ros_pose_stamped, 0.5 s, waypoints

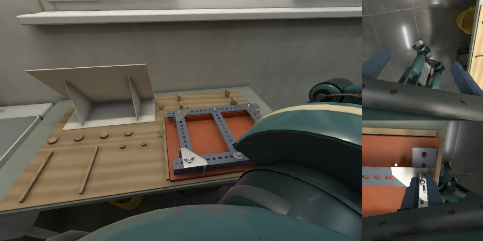R 95 -514 93, 0 -1 -100, -96 27 0, 15. L 278 366 289, 1 0 -100, 62 -78 1, 110. Base. Head -39 43. Camera 94 -52 482, 57 -46 -68, -63 -78 0
right_pose: {position: {x: 0.0948, y: -0.5139, z: 0.0931}, orientation: {x: 0.604, y: -0.797, z: 0.004, w: 0.004}}
right_gripper: {position: 0.0147}
left_pose: {position: {x: 0.2782, y: 0.3659, z: 0.2893}, orientation: {x: 0.944, y: 0.329, z: 0.004, w: 0.002}}
left_gripper: {position: 0.1100}
base: {forward: 0.0000, left: 0.0000, turn_left: 0.000}
head: {pan: -0.680, tilt: 0.750}

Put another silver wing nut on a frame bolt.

right_pose: {position: {x: 0.0944, y: -0.5129, z: 0.0945}, orientation: {x: 0.429, y: -0.903, z: 0.001, w: 0.005}}
right_gripper: {position: 0.0367}
left_pose: {position: {x: 0.2782, y: 0.3658, z: 0.2892}, orientation: {x: 0.944, y: 0.329, z: 0.003, w: 0.002}}
base: {forward: -0.0001, left: 0.0000, turn_left: 0.000}
